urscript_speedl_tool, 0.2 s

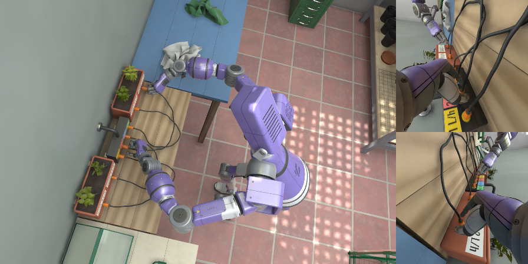R -73 1489 853, -75 64 16, -21 0 -98, 15, tips 15 26 125, 15 68 125, 6 43 73, -10 40 66. L -146 1490 502, -75 65 16, -21 0 -98, 15, tips 15 -26 124, 15 -68 126, 7 -43 74, -10 -41 66. Base. Camera 1541, 12 92 38, 99 -13 0

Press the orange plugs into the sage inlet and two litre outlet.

speedl(in_tool([0.006, 0.009, -0.002, 0.00, 0.00, 0.00]), a=5) # right
rq_move(236) # right
set_thumb([0.000, 0.030, 0.000]) # right
set_index([0.000, -0.028, 0.000]) # right
set_middle([0.000, 0.000, 0.000]) # right
set_ring([0.000, 0.000, 0.000]) # right
speedl(in_tool([-0.007, -0.005, -0.007, 0.00, 0.00, 0.00]), a=5) # left
rq_move(231) # left
set_thumb([-0.001, -0.021, 0.000]) # left
set_index([-0.002, 0.030, 0.002]) # left
set_middle([0.000, 0.000, 0.000]) # left
set_ring([0.000, 0.000, 0.000]) # left
set_base([0.000, 0.000, 0.00])
